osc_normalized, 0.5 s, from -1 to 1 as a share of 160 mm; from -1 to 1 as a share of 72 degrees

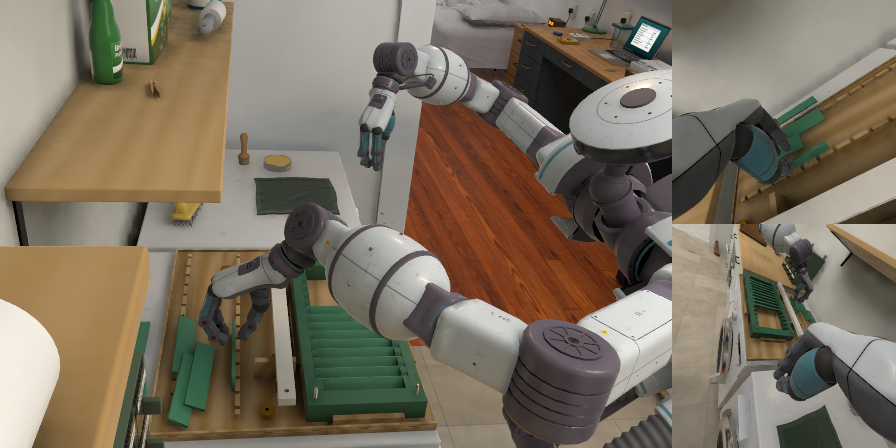R 551 -401 189, 0 0 -100, 58 82 0, 0, tips 22 51 153, 33 64 154, 9 63 154. L 881 104 79, 9 0 -100, -100 0 -9, 15, tips 22 -41 153, 30 -76 154, 6 -77 154. Base. Camera 873 1059 825, -14 -87 -48, -99 12 7

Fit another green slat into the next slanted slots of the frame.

[0.000, 0.000, 0.000, 0.000, 0.000, 0.000, 1.00, 0.000, 0.000, 0.000, 0.000, 0.000, 0.000, 0.000, 0.000, 0.000, -0.007, 0.000, -0.061, 0.004, 0.000, 0.000, 0.74, 0.000, 0.000, 0.000, 0.000, 0.000, 0.000, 0.000, 0.000, 0.000, 0.000, 0.000, 0.000]
